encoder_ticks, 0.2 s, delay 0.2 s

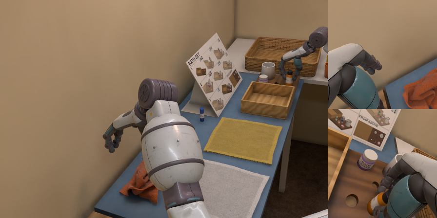R joints -2 59 63 104 67 -78 4, 473 -797 874, 0 0 -100, 94 -34 0, 27, tips 22 34 153, 30 81 154, 6 82 154. L joints 109 39 -48 100 52 -98 44, 837 186 1034, 0 0 -100, -100 0 0, 119, tips 22 14 152, 30 -130 154, 6 -130 154. Torso joints 300. Camera 343 943 1693, 38 -77 -50, -91 -40 -8
2026,2716,2766,3232,2805,1161,2094,27,22,34,153,30,81,154,6,82,154,3287,2488,1504,3191,2639,930,2545,119,22,14,152,30,-130,154,6,-130,154,300

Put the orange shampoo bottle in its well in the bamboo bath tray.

2026,2716,2765,3232,2805,1161,2094,30,22,33,153,30,84,154,6,84,155,3287,2488,1504,3191,2639,930,2545,119,22,14,152,30,-130,154,6,-130,154,300
